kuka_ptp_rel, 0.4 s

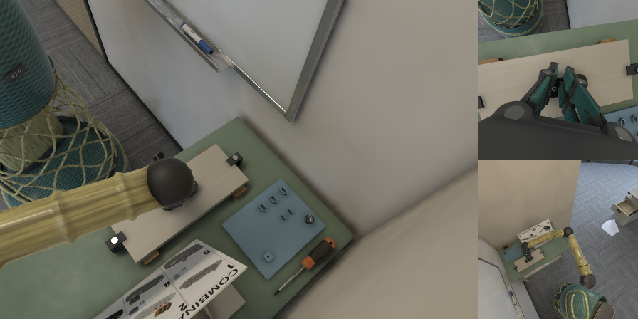R joints 107 34 72 95 126 76 -80, 730 -36 867, -26 28 -93, 73 68 0, 14. Torso joints 480. Base. Camera 971 -269 1595, -17 46 -87, 87 49 10

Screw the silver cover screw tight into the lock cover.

PTP_REL {A1 4.81, A2 2.48, A3 -5.51, A4 6.23, A5 -4.41, A6 -14.93, A7 33.65}
GRIP(0.0)
